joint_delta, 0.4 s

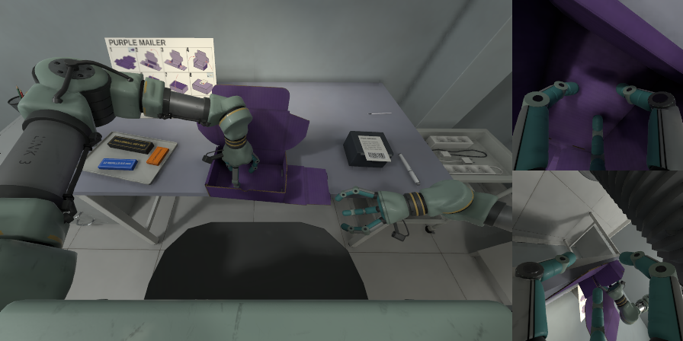R joints 32 82 -65 113 -54 48 50, 334 -263 767, 11 84 -54, -31 54 78, 73, tips 0 -45 146, 39 22 146, -39 23 146. L joints 95 18 -114 98 -110 79 109, 477 54 767, 0 0 -100, 60 80 -1, 63, tips 0 40 146, 35 -19 146, -34 -19 146. Torso joints 264. Base. Head 0 53. Camera 96 -2 1292, 60 0 -80, 0 -100 0

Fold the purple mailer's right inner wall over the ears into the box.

R415416491368639517297501t500500500i500500500m500500500 L493498495499491495509501t500500500i496498501m496498501 B500500500
